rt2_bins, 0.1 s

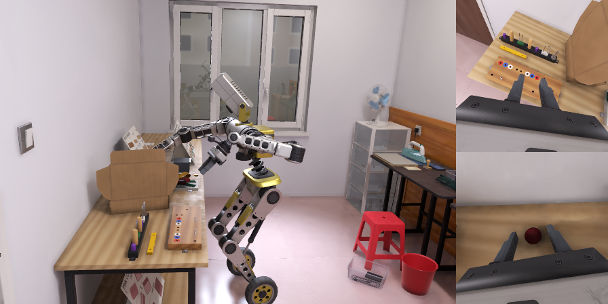R 728 -236 26, 73 1 -68, 2 -100 0, 60. L 394 413 282, 70 -2 -71, -3 -100 -1, 31. Base. Camera 790 1947 800, -31 -91 -26, -95 31 3

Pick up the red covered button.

0 128 128 128 128 128 128 206 128 128 128 128 128 128 183 128 128 128
